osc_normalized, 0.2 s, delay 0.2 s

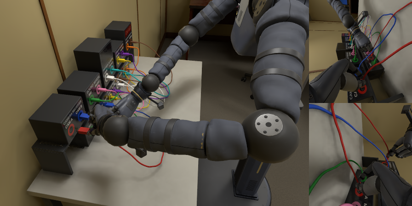R 560 201 51, 75 4 -66, 0 100 6, 0, tips 14 38 124, 16 55 125, 6 45 64, -10 43 57, -22 42 52. L 556 370 170, 76 -3 -65, 0 100 -5, 0, tips 15 -38 125, 17 -55 127, 7 -44 66, -10 -42 59, -22 -41 53. Base. Camera 266 829 673, 15 -78 -61, -98 -18 0

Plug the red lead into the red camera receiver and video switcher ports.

[0.029, -0.002, -0.003, 0.037, 0.021, -0.037, 1.00, 0.000, 0.000, 0.000, 0.000, 0.000, 0.000, 0.000, 0.000, 0.000, 0.000, 0.000, 0.000, 0.000, 0.000, 0.000, 0.024, -0.001, -0.004, -0.016, 0.012, -0.001, 1.00, 0.000, 0.000, 0.000, 0.000, 0.000, 0.000, 0.000, 0.000, 0.000, 0.000, 0.000, 0.000, 0.000, 0.000, 0.000, 0.000, 0.000, 0.000]
